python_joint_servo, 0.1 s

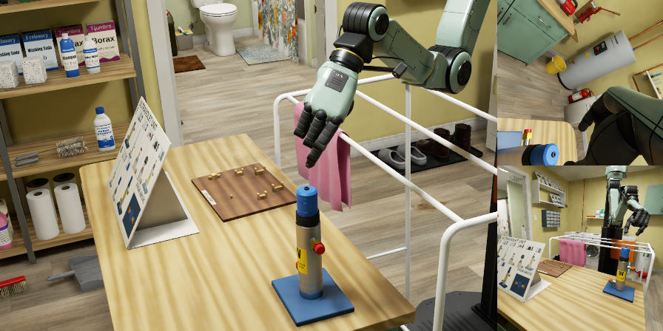R joints -25 25 101 -1 -84 -33, 670 260 351, 29 -24 -93, 64 77 0, 34, tips 19 19 148, 20 93 150, 8 53 89, -14 49 79. Torso joints 839. Camera 1108 1253 830, -26 -87 -42, -94 32 -8
arm.servo_j([-0.428, 0.434, 1.767, -0.011, -1.461, -0.578])
arm.gripper.move(0.034)
arm.move_thumb(0.019, 0.019, 0.148)
arm.move_index(0.020, 0.093, 0.150)
arm.move_middle(0.008, 0.053, 0.089)
arm.move_ring(-0.014, 0.049, 0.079)
torso.move(0.839)

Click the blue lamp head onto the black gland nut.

arm.servo_j([-0.448, 0.486, 1.829, -0.025, -1.582, -0.564])
